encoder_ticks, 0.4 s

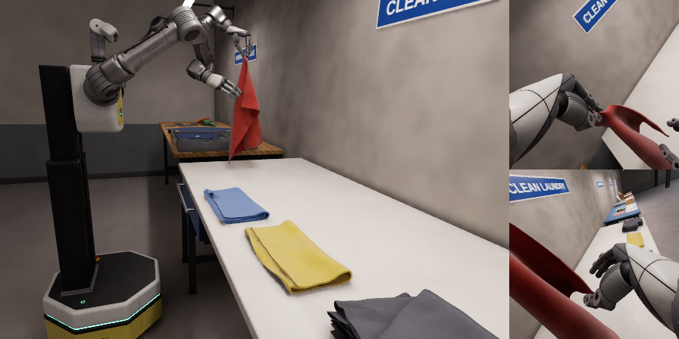R joints 122 44 -102 104 -113 101 6, 658 -136 1218, 82 0 -57, 0 -100 0, 45, tips 14 20 134, 25 81 135, 6 81 135, -11 81 132. L joints 138 36 -106 81 101 -49 50, 720 -73 1404, 26 0 -96, -87 42 -24, 0, tips 17 -41 134, 25 -56 136, 5 -53 136, -11 -51 131. Torso joints 733. Base. Camera 234 -1609 1227, 33 91 -24, 94 -33 3
3430,2552,892,3231,765,3202,2120,45,14,20,134,25,81,135,6,81,135,-11,81,132,3616,2460,841,2967,3194,1491,2616,0,17,-41,134,25,-56,136,5,-53,136,-11,-51,131,733,0,0,2048

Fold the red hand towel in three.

3390,2528,877,3167,723,3162,2100,45,14,20,134,25,81,135,6,81,135,-11,81,132,3617,2461,841,2968,3194,1491,2617,0,21,-71,120,21,-37,128,6,-43,130,-11,-52,131,733,0,0,2048
